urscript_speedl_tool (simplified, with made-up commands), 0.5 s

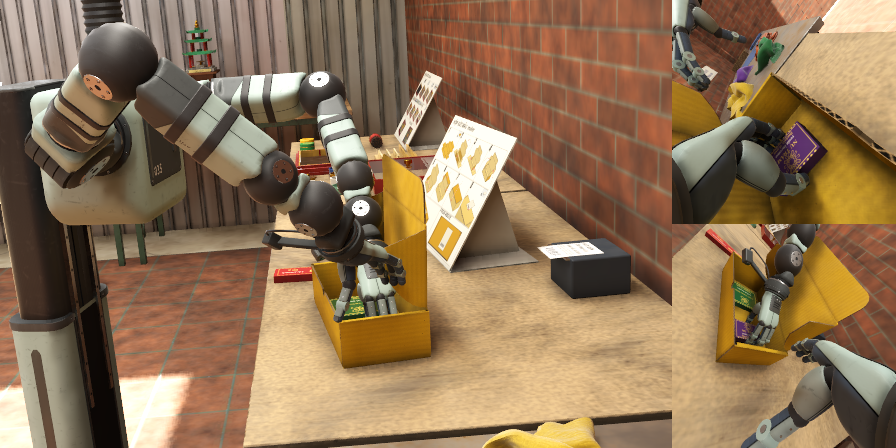R 12 406 1119, 5 100 7, 58 -9 81, 81, tips 12 -26 94, 18 105 94, 4 106 95, -11 105 92. L 27 517 1281, 2 100 -5, -16 5 98, 51, tips 13 -11 104, 18 -76 107, 3 -73 105, -10 -74 102. Base. Camera 537, -2 25 97, 100 7 0

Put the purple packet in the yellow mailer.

right: speedl(in_tool([0.000, 0.000, 0.000, 0.00, 0.00, 0.00]), a=5)
right: rq_move(0)
right: set_thumb([0.000, 0.000, 0.000])
right: set_index([0.000, 0.000, 0.000])
right: set_middle([0.000, 0.000, 0.000])
right: set_ring([0.000, 0.000, 0.000])
left: speedl(in_tool([0.000, 0.000, 0.001, 0.00, 0.00, 0.00]), a=5)
left: rq_move(94)
left: set_thumb([0.002, 0.026, 0.003])
left: set_index([0.000, 0.000, 0.000])
left: set_middle([0.000, -0.020, 0.003])
left: set_ring([-0.001, -0.005, 0.000])
set_base([0.000, 0.000, 0.000])
